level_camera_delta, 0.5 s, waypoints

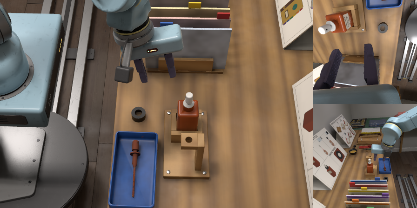R -21 706 545, 20 96 -19, -98 19 -8, 41. Camera 866, 0 83 56, 100 0 0

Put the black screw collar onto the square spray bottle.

R469565526529606504500
